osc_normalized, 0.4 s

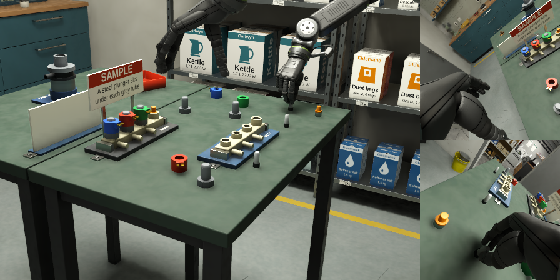R 419 -301 34, 0 0 -100, 31 95 0, 9, tips 13 28 105, 20 51 106, 5 50 106, -9 34 55, -18 32 50. L 506 332 260, 0 0 -100, -100 0 0, 81, tips 13 10 103, 18 -89 104, 3 -90 105, -11 -90 102, -24 -88 86. Base. Camera 262 1067 447, 26 -89 -37, -96 -29 2

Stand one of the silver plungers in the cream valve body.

[0.000, 0.000, 0.000, 0.000, 0.000, 0.000, 1.00, 0.007, 0.084, -0.033, -0.006, -0.045, -0.018, 0.000, -0.053, -0.024, 0.000, -0.001, -0.018, -0.002, 0.003, -0.008, 0.000, 0.000, 0.000, 0.000, 0.000, 0.000, -1.00, 0.000, 0.000, 0.000, 0.000, 0.000, 0.000, 0.000, 0.000, 0.000, 0.000, 0.000, 0.000, 0.000, 0.000, 0.000, 0.000, 0.000, 0.000]
